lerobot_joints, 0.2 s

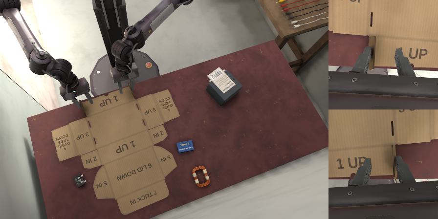R joints -4 32 -22 102 -45 -52 66, 427 -165 895, 31 17 -93, 20 -97 -11, 44. L joints 3 22 -55 102 5 -70 66, 388 24 894, 37 -6 -93, 20 -97 14, 44. Torso joints 916. Base. Camera 899 67 1975, -33 9 -94, 18 98 3
{"right_j1.pos": -3.5, "right_j2.pos": 31.7, "right_j3.pos": -22.4, "right_j4.pos": 101.7, "right_j5.pos": -45.2, "right_j6.pos": -52.1, "right_j7.pos": 66.1, "right_grip.pos": 40, "left_j1.pos": 2.6, "left_j2.pos": 22.1, "left_j3.pos": -54.6, "left_j4.pos": 102.0, "left_j5.pos": 5.0, "left_j6.pos": -70.5, "left_j7.pos": 66.4, "left_grip.pos": 40, "t1.pos": 915.9, "forward.pos": 0.0, "left.pos": 0.0, "turn_left.pos": 0.0}

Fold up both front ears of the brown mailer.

{"right_j1.pos": -3.6, "right_j2.pos": 29.5, "right_j3.pos": -24.0, "right_j4.pos": 100.8, "right_j5.pos": -43.5, "right_j6.pos": -51.0, "right_j7.pos": 65.8, "right_grip.pos": 40, "left_j1.pos": -1.8, "left_j2.pos": 20.5, "left_j3.pos": -49.0, "left_j4.pos": 101.3, "left_j5.pos": -0.1, "left_j6.pos": -61.1, "left_j7.pos": 68.5, "left_grip.pos": 40, "t1.pos": 916.1, "forward.pos": 0.0, "left.pos": 0.0, "turn_left.pos": 0.0}
